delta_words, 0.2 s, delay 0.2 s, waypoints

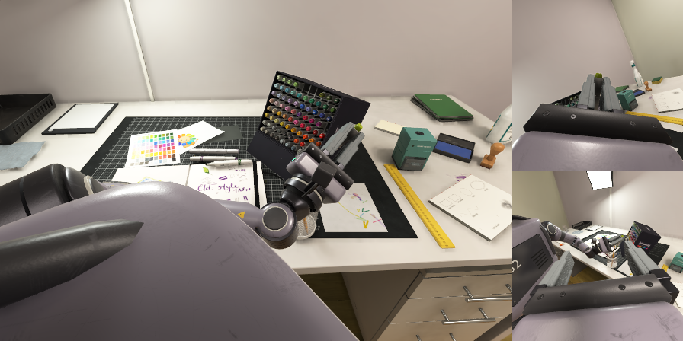R 335 97 69, -71 7 70, 70 -8 71, 94. L 168 242 405, 64 -39 66, 74 55 -39, 15. Camera 503, 0 62 78, 100 0 0

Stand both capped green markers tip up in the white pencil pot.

R right 0 L left 14 down 2 near 10 tipnear 2 ccw 14 tipright 11 close 15
